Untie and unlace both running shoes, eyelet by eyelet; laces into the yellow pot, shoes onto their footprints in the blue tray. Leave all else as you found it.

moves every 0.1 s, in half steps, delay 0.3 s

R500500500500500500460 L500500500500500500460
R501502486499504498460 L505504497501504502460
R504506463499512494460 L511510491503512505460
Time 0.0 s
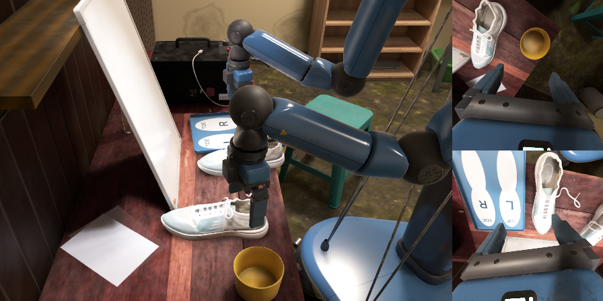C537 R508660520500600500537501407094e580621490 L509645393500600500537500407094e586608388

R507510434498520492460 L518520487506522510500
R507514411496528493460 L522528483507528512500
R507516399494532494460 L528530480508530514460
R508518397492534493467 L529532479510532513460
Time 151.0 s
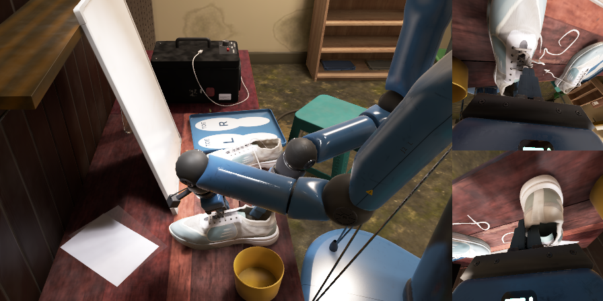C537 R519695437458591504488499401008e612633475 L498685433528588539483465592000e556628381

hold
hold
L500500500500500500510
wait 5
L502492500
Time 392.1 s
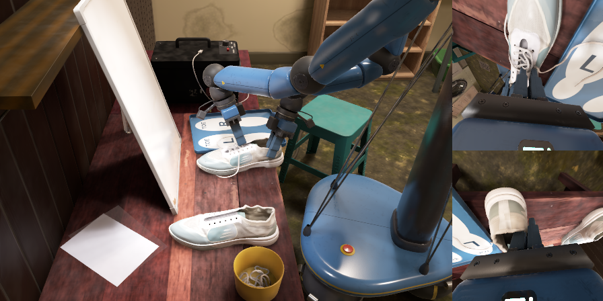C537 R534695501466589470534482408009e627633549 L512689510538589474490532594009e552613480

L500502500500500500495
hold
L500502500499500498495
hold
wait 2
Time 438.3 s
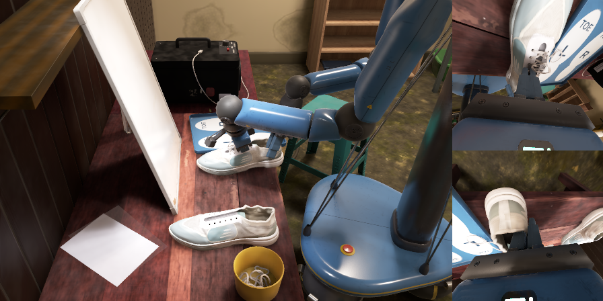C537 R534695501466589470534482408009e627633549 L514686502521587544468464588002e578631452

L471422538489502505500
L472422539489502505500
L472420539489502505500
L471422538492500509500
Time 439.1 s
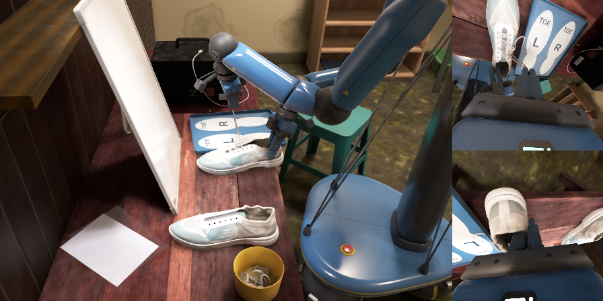C537 R534695501466589470534482408009e627633549 L504653517511594532472472592002e564625464

L504488472503498512500
L514498442503496512500
L522500419502496514500
L522506404498498515500
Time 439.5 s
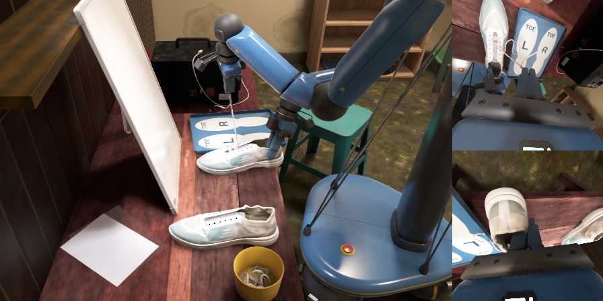C537 R534695501466589470534482408009e627633549 L502646516499594534473467590002e565625464

L517516399493498512500
L504532401488500508500
L491548405484502501500
L483560411483504492500
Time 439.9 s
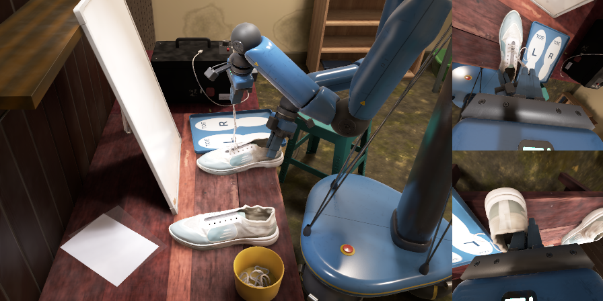C537 R534695501466589470534482408009e627633549 L507648494489594532475466591002e578631454

L479568421483506484500
L479576433484506480500
L482584445485506477500
L486592458488504481500
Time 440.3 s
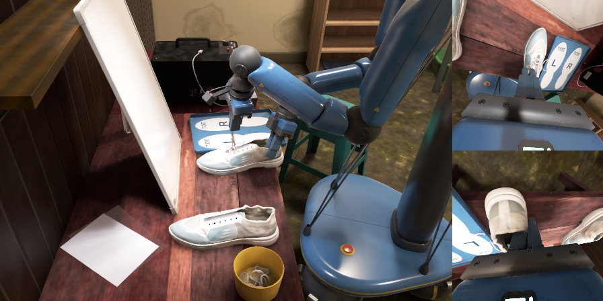C537 R534695501466589470534482408009e627633549 L503662476497598520476480595002e579631450

L492598471491502492500
L494600479
L495598483497500503500
L496584487497500503500
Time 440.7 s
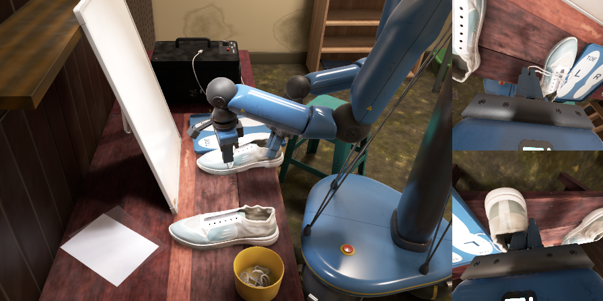C537 R534695501466589470534482408009e627633549 L500683467509599513477489597002e574630449

L497564490497500503500
L496538495
L499514498
L500502500
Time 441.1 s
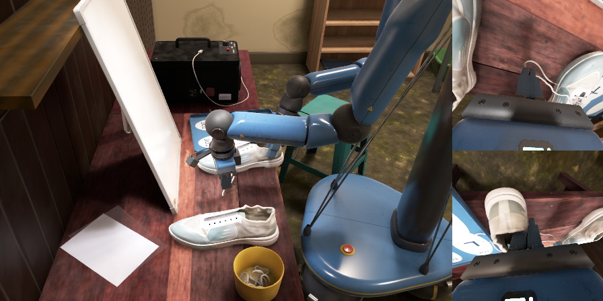C537 R534695501466589470534482408009e627633549 L500700464507599511478491597002e574630449

L500500500
hold
L500500500500500500508
hold
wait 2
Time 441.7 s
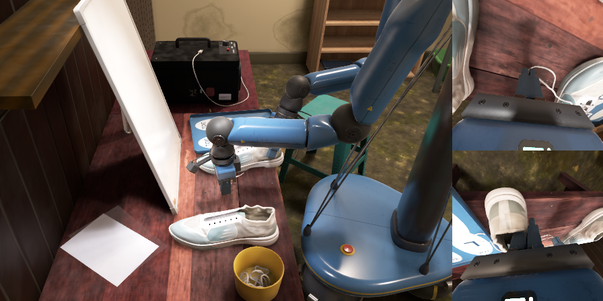C537 R534695501466589470534482408009e627633549 L499700464507599511477491597002e574630449

L502488499
L504468499502500499500
L508444498504500499500
L512424499505498496500
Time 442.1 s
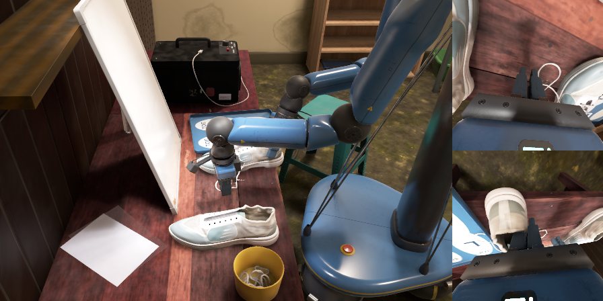C537 R534695501466589470534482408009e627633549 L500699464507599511477491597010e574630449

L518422511509498495500
L525436536513498494500
L531460562516498491500
L533486584518498491500
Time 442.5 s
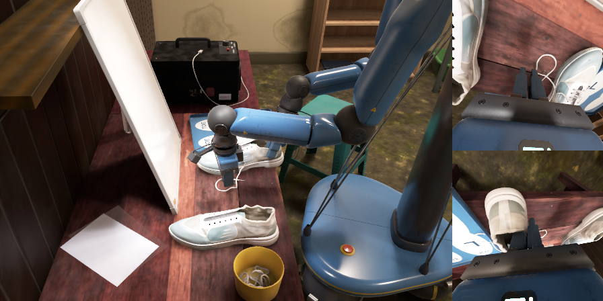C537 R534695501466589470534482408009e627633549 L502686464508599514476488596010e577631448

L536502596520498490500
L537506598522496489500
L536508596522496489500
L536512594521496492500
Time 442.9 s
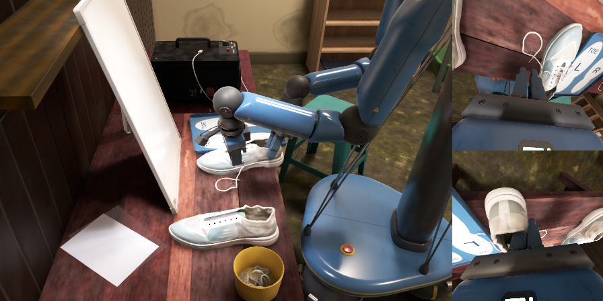C537 R534695501466589470534482408009e627633549 L509679479513596526474478594010e580631450

L526524574517498493500
L509542537
L492542509
L478526496
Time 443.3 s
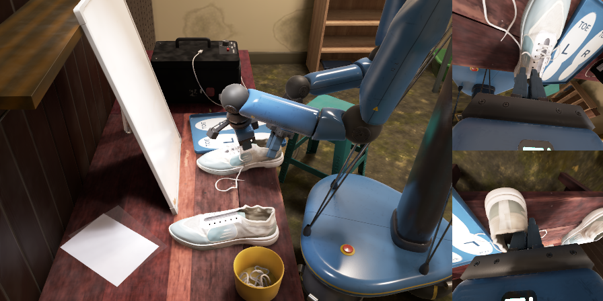C537 R534695501466589470534482408009e627633549 L517682500518590541470466589010e582632452

L471512492
L471508492
L478508496
L489508499
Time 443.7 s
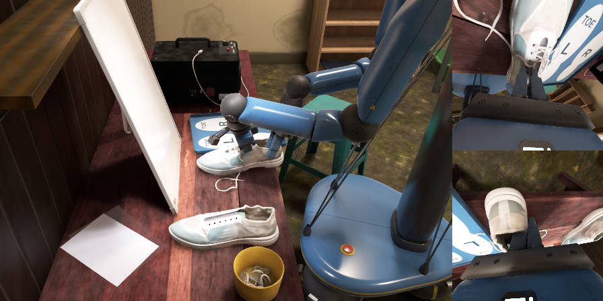C537 R534695501466589470534482408009e627633549 L514689502520588543469464588010e578631453

L496506499
L498506499500498500500
hold
hold
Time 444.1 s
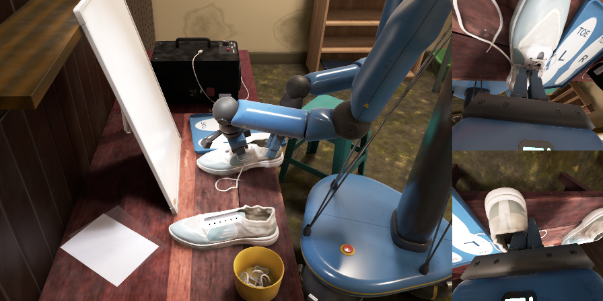C537 R534695501466589470534482408009e627633549 L511690501520588543470464588010e575630453

L499506498498500501495
L499506498498500501495
L498506501500500500495
hold
L500506500498498501495
L501508498
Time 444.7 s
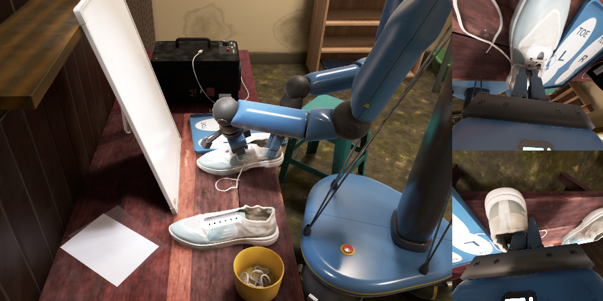C537 R534695501466589470534482408009e627633549 L511690501520588543469464588009e575630453

hold
hold
hold
hold
